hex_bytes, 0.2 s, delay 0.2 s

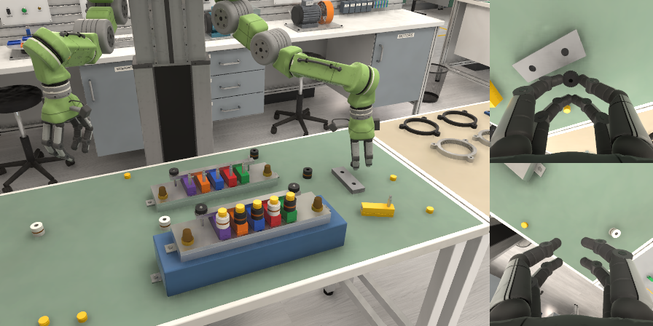R -427 516 906, 0 100 0, -44 0 -90, 29, tips 18 -22 146, 18 23 146, -18 22 146, -18 -23 146. L 341 633 1047, 15 99 -2, 15 0 99, 19, tips 19 16 146, 18 -19 146, -18 -4 147, -18 6 146. Base. Camera 680, 0 52 85, 100 0 0

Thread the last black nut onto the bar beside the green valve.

7FD803802800800800C43800800800800800800800800800800800800A3C86C72F77B7FE483F788007DB7DC8008407D38008407CD8007C97CE800800800
